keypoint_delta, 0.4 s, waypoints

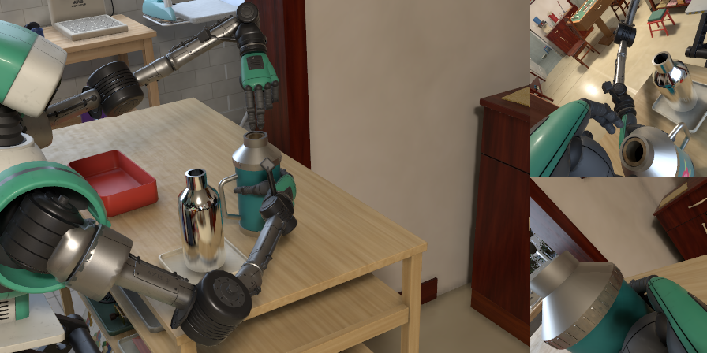R -57 719 1502, -62 21 76, 77 -1 64, 96, tips 16 -10 123, 22 106 124, 5 101 127, -12 101 123, -28 99 105. L -58 563 1507, 1 100 0, -15 0 99, 63, tips 15 -8 124, 24 -86 126, 7 -85 125, -10 -40 66, -21 -39 60. Base. Camera 834, -3 42 90, 100 6 0

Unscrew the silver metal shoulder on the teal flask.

R499501500511501510494504493t498529502i499475505m499486500r500492501l500501500 L500504496501500496499500504t500500500i500500500m500500500l500500500 B500500500
